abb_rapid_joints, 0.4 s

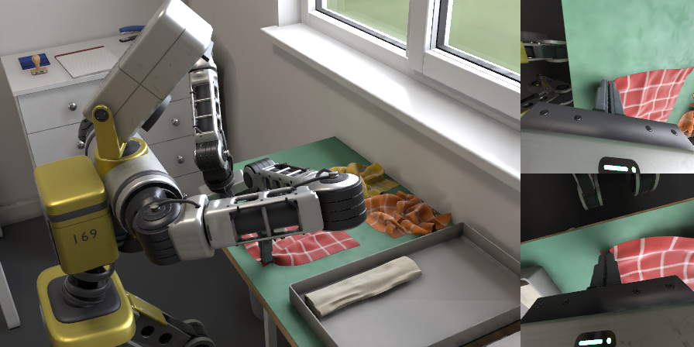R joints 102 30 -110 128 89 -73 97, 301 -78 23, 0 0 -100, 1 100 0, 3. L joints 128 9 -132 137 81 -54 22, 302 89 25, 28 10 -96, 95 -17 26, 2. Torso joints 295. Base. Camera -151 -1078 875, 35 79 -50, 90 -44 -5
T_ROB_R: MoveAbsJ [101.6,29.8,-109.6,128.2,89.4,-73.0,97.4], vmax, fine, tool0;
T_ROB_R: g_MoveTo 3.0;
T_ROB_L: MoveAbsJ [127.5,9.2,-131.7,136.9,80.8,-53.7,22.1], vmax, fine, tool0;
T_ROB_L: g_MoveTo 1.9;
Set_torso [295.0];
Set_base [0.0,0.0,0.0];

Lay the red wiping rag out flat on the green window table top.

T_ROB_R: MoveAbsJ [101.0,29.2,-109.9,127.8,88.7,-72.7,97.6], vmax, fine, tool0;
T_ROB_R: g_MoveTo 5.5;
T_ROB_L: MoveAbsJ [126.7,8.6,-131.9,136.4,79.9,-53.7,22.9], vmax, fine, tool0;
T_ROB_L: g_MoveTo 0.0;
